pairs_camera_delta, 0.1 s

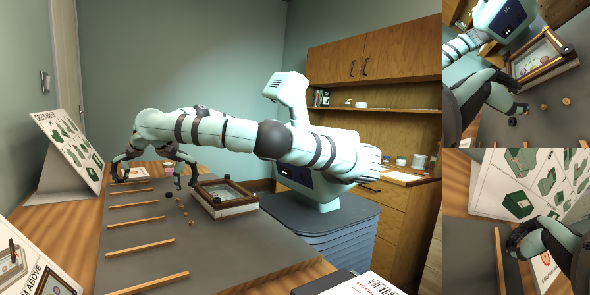R -365 117 789, -5 98 18, -95 -10 29, 15, tips 12 25 104, 21 53 105, 6 53 105. L -104 109 633, -5 98 19, -67 11 -73, 32, tips 13 -17 105, 20 -62 106, 5 -62 106. Base. Camera 1131, 5 -98 -19

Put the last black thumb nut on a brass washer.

R: position x=+0 y=+0 z=+0 rotation rx=+0.1 ry=+0.0 rz=+0.0 grip=-15 thumb thumb_x=+0 thumb_y=+10 thumb_z=-3 index index_x=-2 index_y=-5 index_z=-2 middle middle_x=+0 middle_y=-5 middle_z=-2 | L: position x=-11 y=+2 z=+9 rotation rx=+0.5 ry=-9.3 rz=-1.9 grip=-1 thumb thumb_x=+0 thumb_y=+0 thumb_z=+0 index index_x=+0 index_y=+0 index_z=+0 middle middle_x=+0 middle_y=+0 middle_z=+0 | base forward=+0 left=+0 turn_left=+0.0
